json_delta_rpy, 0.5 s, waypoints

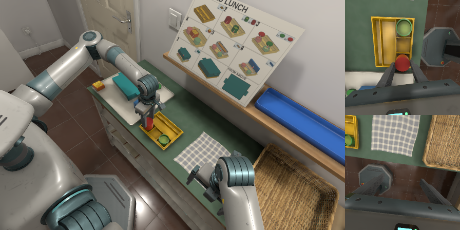R 392 -426 189, 0 0 -100, 0 -100 0, 128. L 509 3 76, 0 1 -100, -98 -19 -1, 52. Base. Camera 171 -380 825, 49 34 -80, 68 -72 11

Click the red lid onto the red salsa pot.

{"right": {"position": {"x": 0.5, "y": 0.2, "z": -0.4}}, "left": {"position": {"x": -0.3, "y": 0.0, "z": -19.4}, "rotation": {"roll": 0.0, "pitch": 0.3, "yaw": -0.1}, "grip": 0.33}, "base": {"forward": 0.0, "left": -0.1, "turn_left": 0.0}}
